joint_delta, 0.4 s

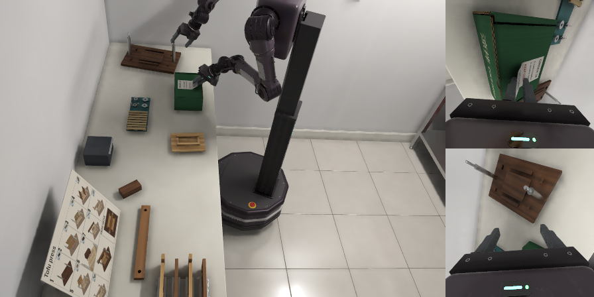R joints 88 39 -121 96 -34 -26 8, 580 -153 1006, 52 11 -85, -62 -64 -46, 88. L joints -20 -3 -42 97 49 -32 -82, 402 18 909, 67 3 -74, 70 31 64, 13. Torso joints 920. Base. Camera -191 1619 2180, 17 -68 -72, -93 -34 10

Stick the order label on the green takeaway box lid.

L485499479531535498470500 B500500500
